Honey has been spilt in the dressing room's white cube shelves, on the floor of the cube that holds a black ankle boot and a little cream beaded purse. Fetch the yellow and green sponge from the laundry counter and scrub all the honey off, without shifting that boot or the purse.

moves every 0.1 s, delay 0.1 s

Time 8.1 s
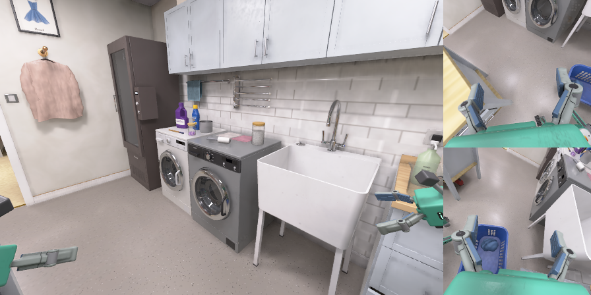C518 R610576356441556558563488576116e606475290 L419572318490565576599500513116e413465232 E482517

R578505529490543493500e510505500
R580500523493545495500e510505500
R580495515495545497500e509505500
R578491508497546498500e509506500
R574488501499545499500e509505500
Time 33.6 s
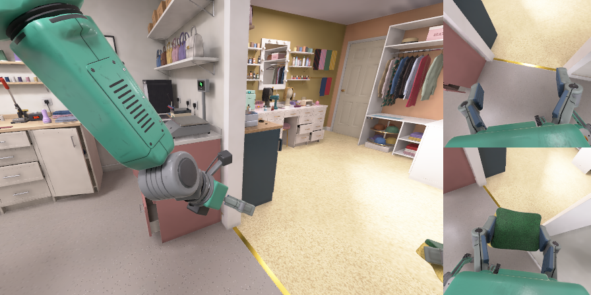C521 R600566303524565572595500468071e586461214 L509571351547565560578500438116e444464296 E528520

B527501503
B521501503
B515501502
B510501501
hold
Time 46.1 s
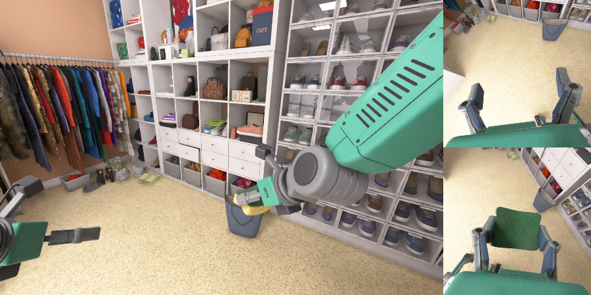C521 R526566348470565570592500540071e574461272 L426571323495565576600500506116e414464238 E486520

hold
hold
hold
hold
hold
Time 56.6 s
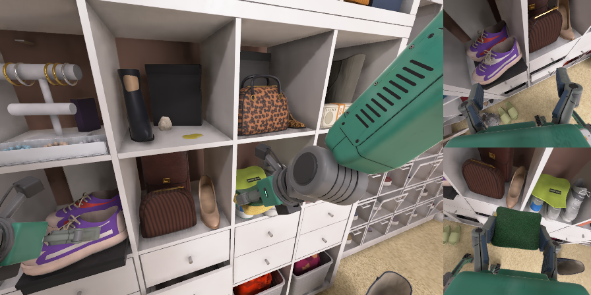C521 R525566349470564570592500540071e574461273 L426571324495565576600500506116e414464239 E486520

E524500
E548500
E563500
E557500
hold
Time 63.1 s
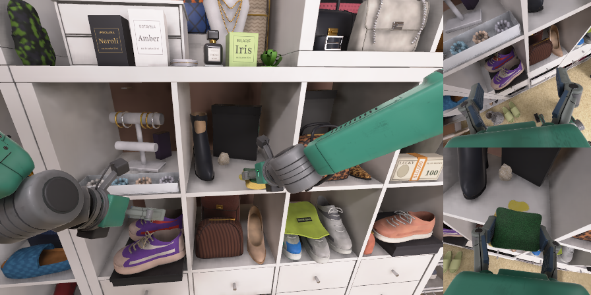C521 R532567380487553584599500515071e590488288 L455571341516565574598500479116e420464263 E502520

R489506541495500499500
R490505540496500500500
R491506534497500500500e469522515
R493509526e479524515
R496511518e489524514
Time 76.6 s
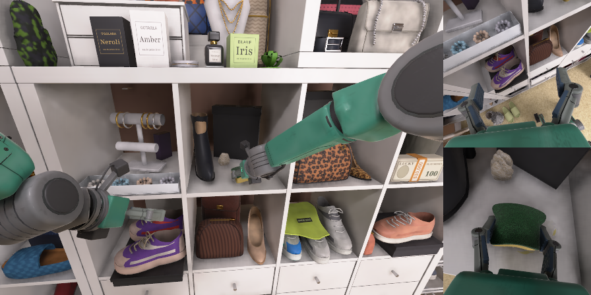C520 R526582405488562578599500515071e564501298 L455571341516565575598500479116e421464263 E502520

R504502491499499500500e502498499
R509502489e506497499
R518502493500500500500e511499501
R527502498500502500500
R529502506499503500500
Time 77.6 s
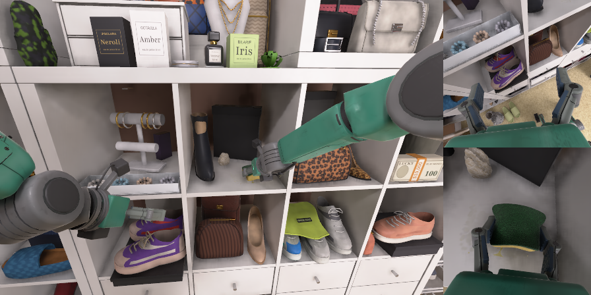C520 R537581410491562578599500512072e568503300 L455571341516565575598500479116e421464264 E502520

R475503506500496500500
R472503499500496500500
R472502491
R477502484500497501500
R487503478500498500500e487489492
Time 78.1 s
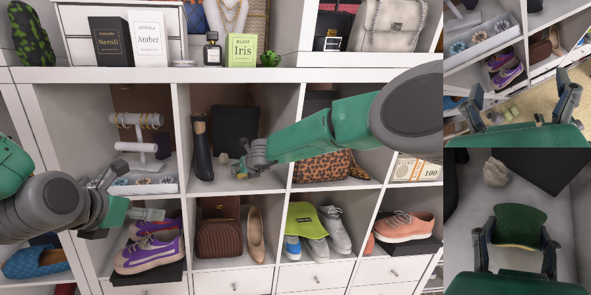C521 R525581412487562577599500517071e565508302 L455571341516565574598500479116e420464263 E502520

R498503475e497487492
R510502477499501500500e509488495
R521503482499502500500e517491498
R529502490499503500500e518495500
R532502498499503500500e516500501
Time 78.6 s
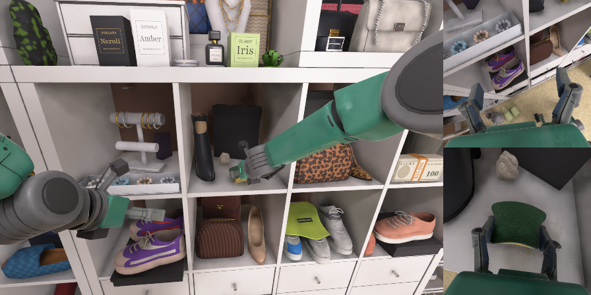C521 R526581403487562578599500517072e566500298 L455571341517565575598500479116e421464263 E502520

R530502507500503500500e507505503
R524503513500503500500e497509505
R513503518
R502503520
R490503519500499500500
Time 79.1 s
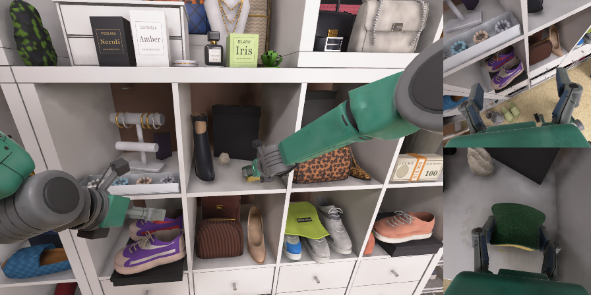C520 R537581407490562578599500512071e568501299 L455571341516564575598500479116e421464263 E502520

R481503514500498500500
R476503506500497500500
R472503499500496500500
R472502490500496500500
R477502484
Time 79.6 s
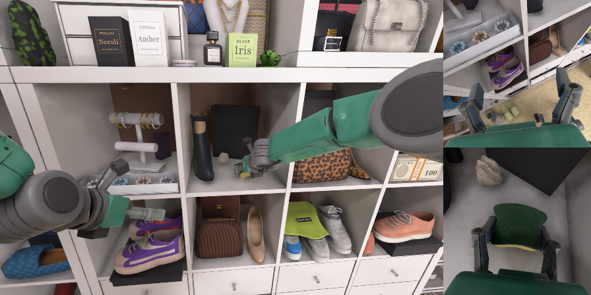C521 R528581413488562577599500516071e565508302 L455571341516565575598500479116e420464263 E502520

R487503478
R498502475e494486492
R510502477499500500500e509488495
R521503484499501500500e517492499
R522503500499502500500e512503504
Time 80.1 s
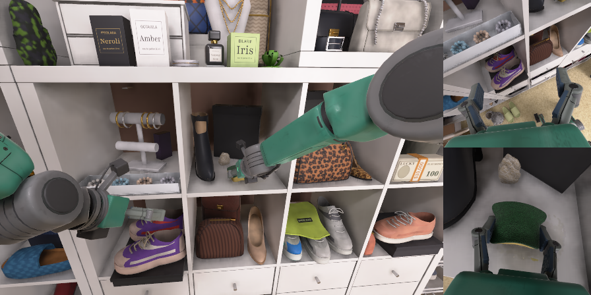C521 R524581404486562578598500518071e562501297 L455571341517565575598500479116e421464263 E502520

R517502514e506514509
R511498513
R506494503500501500500
R504486492
R504480483502500500500
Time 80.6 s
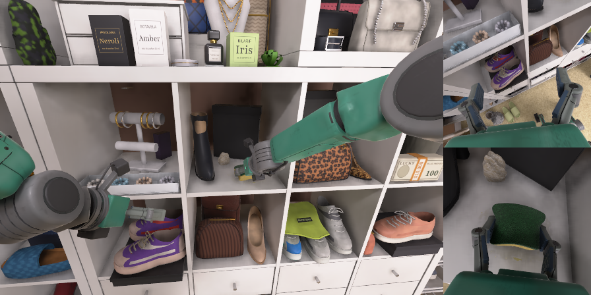C521 R530580407488562577599500515071e566501298 L455571341516565574598500479116e421464262 E502520

R505479473503500500500e515478488
R507484465503500501500e531480489
R509487459504500501500e540484489
R510489454505500501500e540486488
R509489451506500501500e537487487
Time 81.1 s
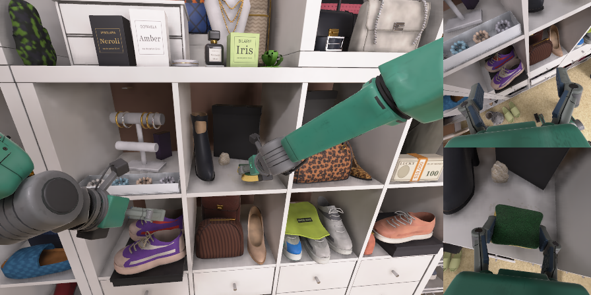C521 R532572393488558580599500515071e578490291 L455571341517565574598500479116e421464262 E502520

R508488451506500501500e532489486
R508489454505500501500e527490486
R508490457504500501500e522491486
R506493466503500501500e515493490
R504496477502500500500
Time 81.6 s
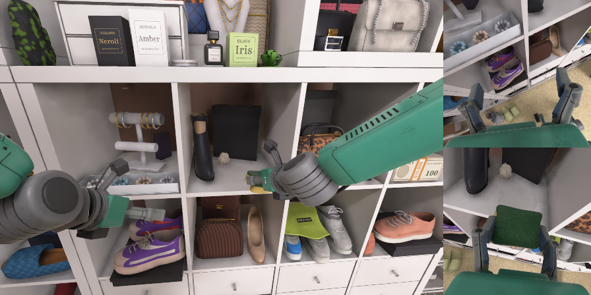C521 R536566368486549586599500516071e594483283 L455571341516565574598500479116e420464263 E502520

R503497489
R501498496
hold
hold
R500501504
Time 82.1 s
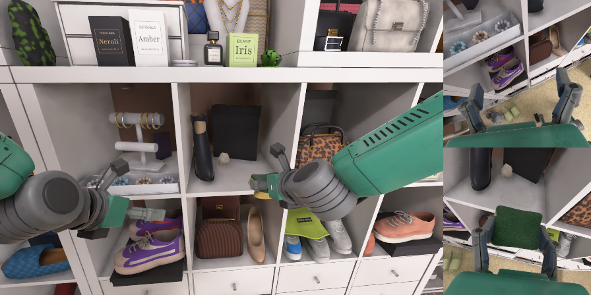C521 R537565362486548587599500516071e596482281 L455571341516565574598500479116e420464263 E502520

R499503512498500500500
R498506523496500500500
R497508532495500499500 L500499499
R496510537494500499500
R495510539494500499500
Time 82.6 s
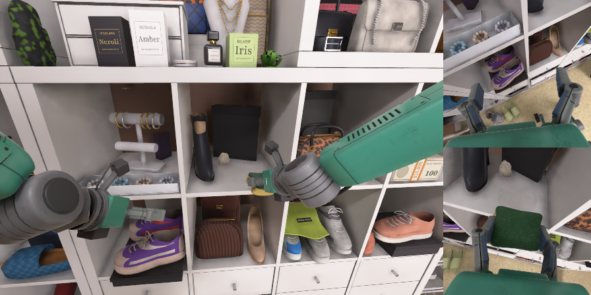C521 R536569372487552584599500516071e592484285 L455571341516565575598500479116e420464263 E502520

R495511538494500499500e466512515
R496511536495500499500e463513513
R496511528497500499500e471515513
R497512521498500500500
R499512514499500500500
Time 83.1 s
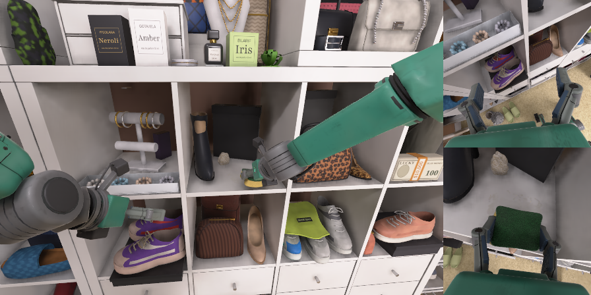C521 R534575391488561579599500516071e577490292 L455571341516565574598500479116e421464262 E502520

R500512509
R500508505
R501506504
R500504507
R499502508
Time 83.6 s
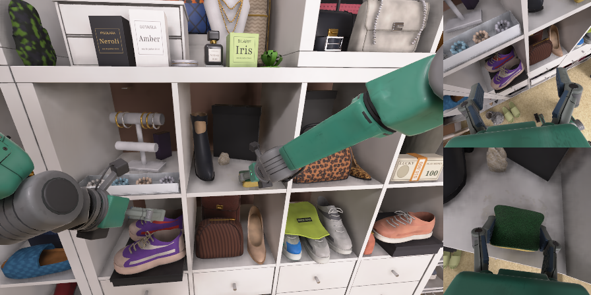C521 R533580397488561578599500516072e574496296 L455571341516565575598500479116e420464263 E502520

R497501501
R496501492
R501501488
R506500488
R510500496
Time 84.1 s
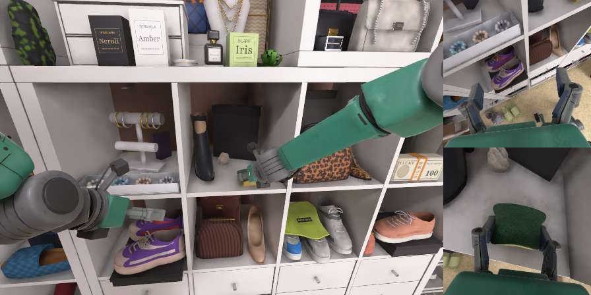C521 R532581397488561578599500516071e574496296 L455571341516565574598500479116e420464263 E502520

R509501505
R502501509
R495501508
R492500500
R493500491
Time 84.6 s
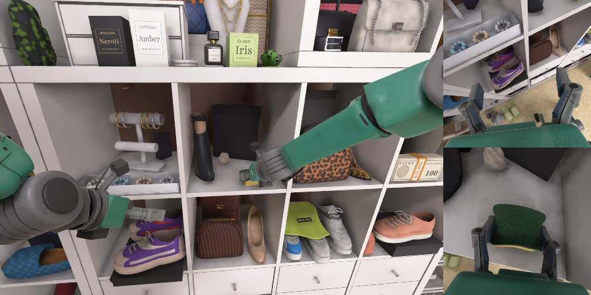C521 R533581399488561578599500516072e573497297 L455571341516565575598500479116e420464263 E502520

R499500487
R506500488
R510500497
R510501505e497504502
R503501504
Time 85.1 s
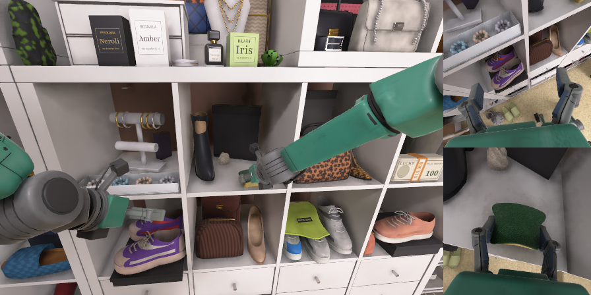C521 R533581396488561578599500516071e576496296 L455571341516565575598500479116e420464263 E502520

R496499500
R494493499
R493488500
R487490502500498500500
R481494503500497500500
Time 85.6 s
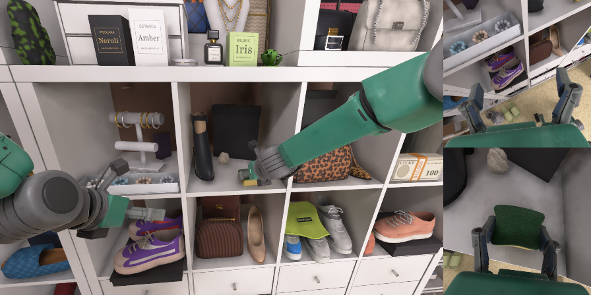C521 R532579398487562578599500516071e571495294 L455571341516565574598500479116e420464262 E502520

R478498503500497500500
R479500504501498500500
R486506502501498500500
R495510500
R500508503
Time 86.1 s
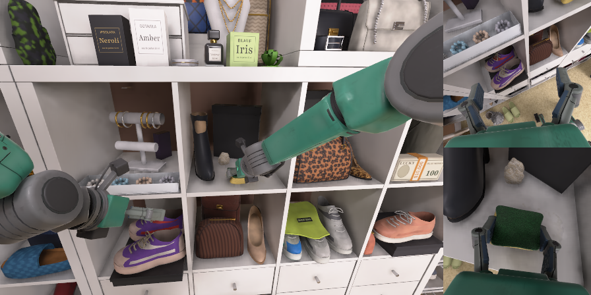C521 R522579400484561577598500520071e562497295 L455571341516565574598500479116e421464262 E502520

R499503506e493510505
R497502500e499507504
R496502492e506502503
R502501488e510499501
R507500488e512498501
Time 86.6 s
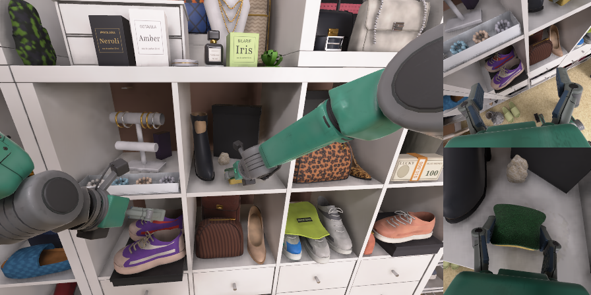C521 R520581401484561578598500521071e563500297 L455571341516565574598500479116e420464263 E502520

R510501496
R509500505
R503501510
R496501508
R493500499
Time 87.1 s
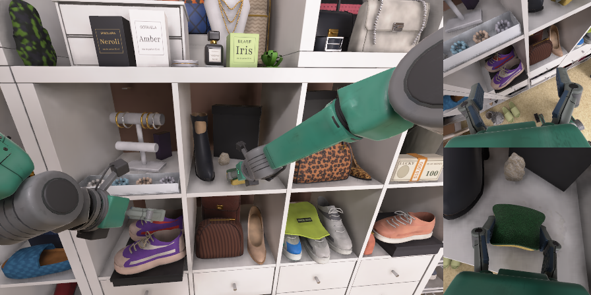C521 R522581401484561577598500521072e565500297 L455571341516565575598500479116e420464263 E502520

R494500491
R501500487
R508501489
R511501497
R510500505
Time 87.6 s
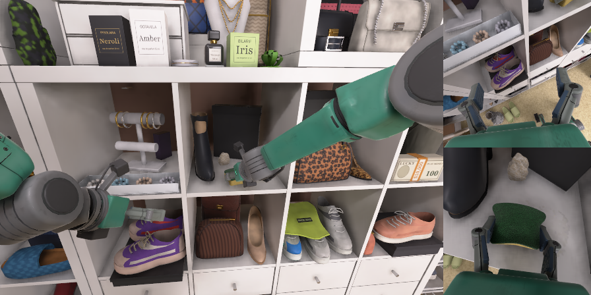C521 R521581399484561578598500521071e566499297 L455571341516565574598500479116e421464263 E502520

R504500505
R497500501
R496494500
R497488503
R497490509500499500500e495506503
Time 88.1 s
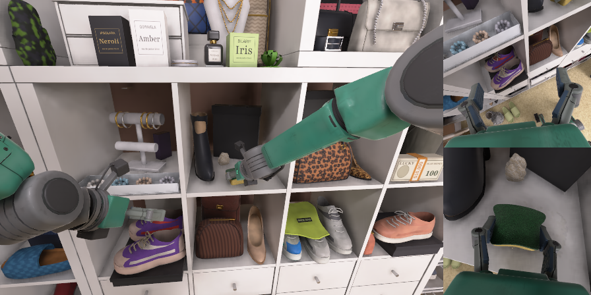C521 R521580401484561577598500521071e564499297 L455571341516565574598500479116e420464263 E502520

R497495514500498500500e503516510
R496499518500498500500
R496499517
R499498510500499500500
hold
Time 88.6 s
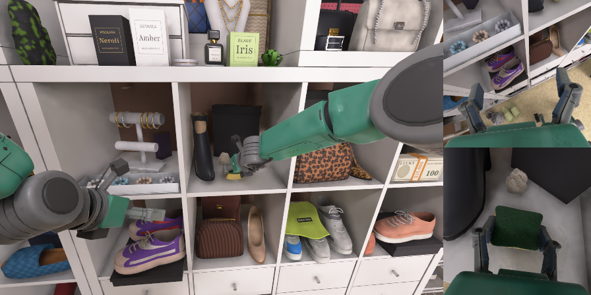C521 R518578409482562577597500523071e564505300 L455571341516565574598500479116e421464262 E502520

hold
hold
hold
hold
R502499497
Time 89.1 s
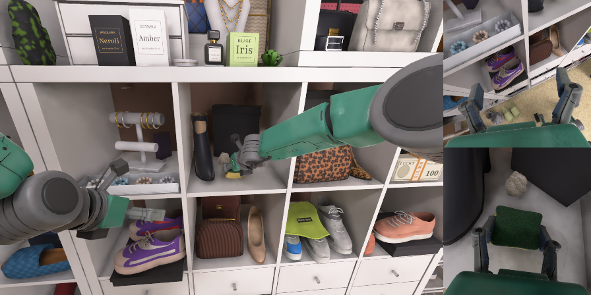C521 R518578410481562576597500524071e565507301 L455571341516565574598500479116e421464262 E502520

hold
hold
hold
hold
R501506499
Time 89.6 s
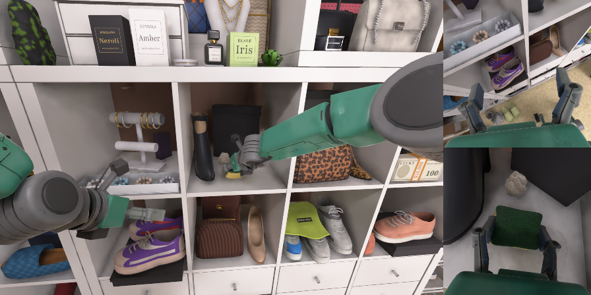C521 R518578410481562577597500524071e565506301 L455571341516565574598500479116e421464262 E502520

R500511500
R499509504
R498504506
R497502499
R497501491
